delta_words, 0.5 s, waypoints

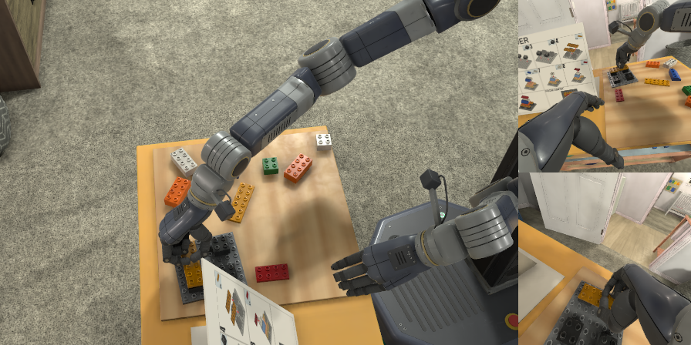R -135 1057 552, 15 94 -30, -96 7 -26, 0, tips 18 37 106, 19 51 108, 7 43 74, -10 40 66, -22 39 60. L 189 984 523, -16 91 39, 92 0 38, 96, tips 15 12 123, 21 -106 124, 4 -106 125, -13 -107 122, -28 -104 102. Base. Camera 1103, 0 81 59, 100 0 0

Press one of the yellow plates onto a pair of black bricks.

R down 18t500504499i500497499m500500498r500500498l501500498 L right 0 B500500500
